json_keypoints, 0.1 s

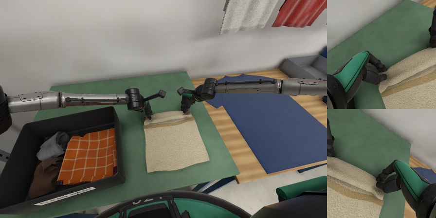R 495 -211 884, -13 17 -98, 99 -1 -13, 2, tips 15 33 125, 23 48 125, 7 51 126, -10 43 56, -22 42 51. L 495 -27 884, -13 -18 -98, -99 0 13, 7, tips 15 -29 126, 24 -49 125, 7 -52 126, -10 -42 56, -22 -42 51. Base. Head -11 49. Camera 89 -16 1411, 63 -13 -77, -20 -98 1
{"right": {"points": [510.6, -231.5, 1001.4, 484.5, -210.5, 885.7, 506.0, -210.6, 882.9], "thumb": [15.4, 32.8, 125.0], "index": [22.9, 48.2, 125.0], "middle": [7.2, 50.8, 126.2], "ring": [-10.2, 43.1, 56.0], "little": [-22.1, 41.8, 50.8]}, "left": {"points": [510.2, -5.6, 1001.2, 481.7, -27.0, 885.9, 508.1, -26.9, 882.4], "thumb": [15.0, -28.9, 125.7], "index": [23.8, -49.0, 125.3], "middle": [7.2, -52.3, 126.2], "ring": [-10.4, -42.5, 56.2], "little": [-21.9, -41.5, 51.2]}, "base": [0.0, 0.0, 0.000], "head": [-0.199, 0.848]}

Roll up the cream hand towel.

{"right": {"points": [510.2, -232.4, 1002.1, 485.4, -211.0, 886.2, 505.3, -211.1, 883.7], "thumb": [16.3, 50.2, 119.7], "index": [21.5, 41.0, 122.3], "middle": [5.7, 41.9, 121.3], "ring": [-10.3, 43.4, 55.9], "little": [-21.5, 41.4, 51.0]}, "left": {"points": [510.1, -4.7, 1002.9, 485.2, -26.1, 887.0, 505.5, -26.0, 884.5], "thumb": [17.0, -51.3, 119.0], "index": [21.1, -40.5, 121.8], "middle": [5.8, -43.3, 121.3], "ring": [-10.6, -42.8, 56.1], "little": [-21.4, -41.4, 51.4]}}
